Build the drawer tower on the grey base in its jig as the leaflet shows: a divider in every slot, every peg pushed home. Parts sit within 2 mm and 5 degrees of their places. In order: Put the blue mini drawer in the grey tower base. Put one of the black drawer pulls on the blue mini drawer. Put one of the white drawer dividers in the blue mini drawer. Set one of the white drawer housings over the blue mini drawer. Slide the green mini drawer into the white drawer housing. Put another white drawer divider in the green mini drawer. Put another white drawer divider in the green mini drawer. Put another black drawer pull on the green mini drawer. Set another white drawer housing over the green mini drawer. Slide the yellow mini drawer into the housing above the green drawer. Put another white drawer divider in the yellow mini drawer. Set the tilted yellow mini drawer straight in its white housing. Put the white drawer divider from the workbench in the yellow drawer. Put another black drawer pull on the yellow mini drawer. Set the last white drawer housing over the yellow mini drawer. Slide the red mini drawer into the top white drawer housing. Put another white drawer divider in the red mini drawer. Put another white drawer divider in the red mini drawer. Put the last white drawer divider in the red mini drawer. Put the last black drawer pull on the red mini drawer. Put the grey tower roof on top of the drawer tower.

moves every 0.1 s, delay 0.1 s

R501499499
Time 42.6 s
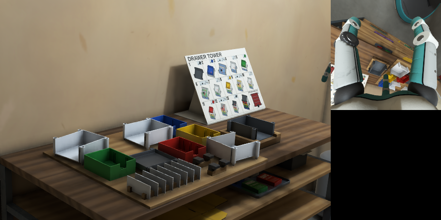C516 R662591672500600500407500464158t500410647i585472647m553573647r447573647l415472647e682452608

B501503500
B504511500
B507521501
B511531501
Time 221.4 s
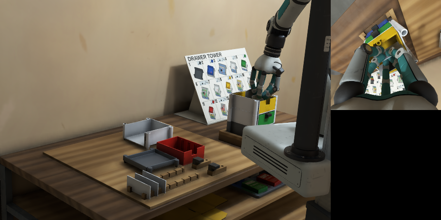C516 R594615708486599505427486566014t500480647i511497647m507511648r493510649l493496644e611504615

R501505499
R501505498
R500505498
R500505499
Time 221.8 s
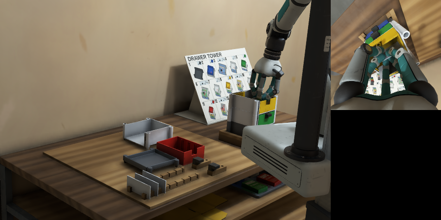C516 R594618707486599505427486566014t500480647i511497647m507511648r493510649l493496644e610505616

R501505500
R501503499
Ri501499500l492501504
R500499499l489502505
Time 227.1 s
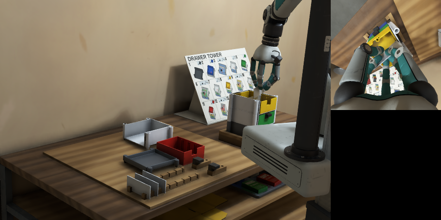C516 R593605705493600503429493570013t500479647i511494647m507510649r494510649l481496649e609502612

R496500492500501497500i500509498
R499500497
R501500499500500500500
hold
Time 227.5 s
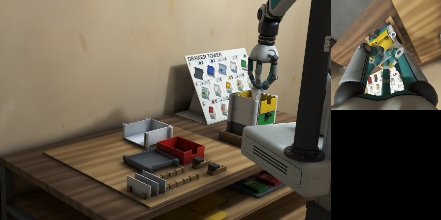C516 R592605703497600503430496571014t500479647i511496647m506511649r494511649l481496649e608500609

hold
R500501499
R500503499
R501503499
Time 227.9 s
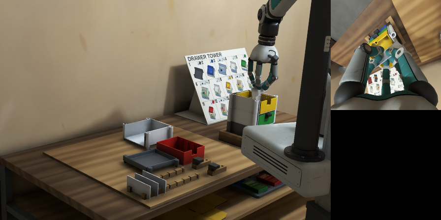C516 R592606702497600503430496571014t500479647i511496647m506511649r494511649l481496649e608500609

R502502499
R502501500
R502501500
R502502501
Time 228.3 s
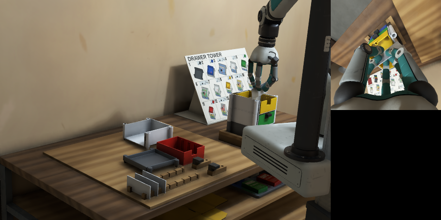C516 R592607703497600503430496571014t500479647i511497646m506511649r493511649l481496649e608500610

R502502501
R502502500
R502502500
R502502500
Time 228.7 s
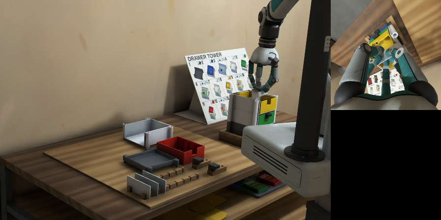C516 R593608703497600503430496571014t500479647i511497646m506511649r493511649l481496649e608501610

R502502500
R502502501
R502502501
hold
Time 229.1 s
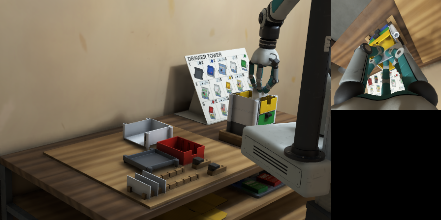C516 R593609704497600503430496571014t500479647i511497646m506511649r493511649l481496649e608501611

hold
hold
R502496500
R503492500502500499500
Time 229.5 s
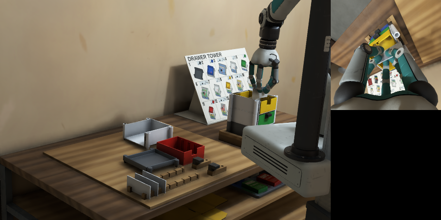C516 R593609704497600503430496571014t500479647i511497646m506511649r493511649l481496649e608502611

R504493501506499498500
R505496501509498497500
R505497500508498497500
R503498500505499498500
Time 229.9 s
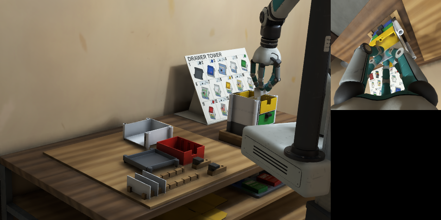C516 R595607705500599512428492569015t500479647i511497646m506511649r493511649l481496649e608499608

R502499500503500499500
hold
hold
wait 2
R500500500499500500500
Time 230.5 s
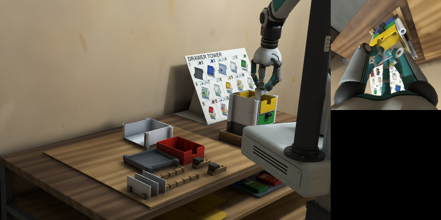C516 R595606705501599516428490568015t500479647i511497646m506511649r493511649l481496649e608498606

R500501502
R499501504498501501500
R499502504497502501500
R500503502
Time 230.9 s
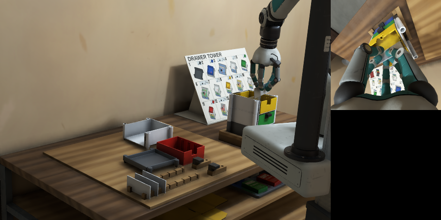C516 R595607706501599513428491569015t500479647i511497646m506511649r493511649l481496649e608499608

R500504500
R500503498
R498501497
R498501497499500502500
